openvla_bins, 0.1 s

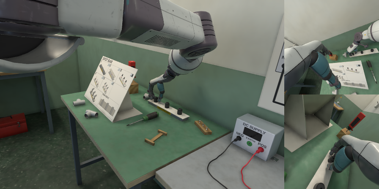R 85 22 1176, -5 93 37, -71 -29 65, 34, tips 21 31 153, 30 86 155, 6 86 154. L -144 -325 928, -4 93 37, -51 30 -81, 84, tips 21 13 152, 22 -128 153, 8 -55 98. Base. Camera 496, 4 -93 -37

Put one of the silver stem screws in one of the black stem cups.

128 127 128 128 128 128 73 128 128 128 128 128 128 128 128 128 129 128 128 128 129 128 180 128 126 128 128 129 128 128 128 128 128 128 128
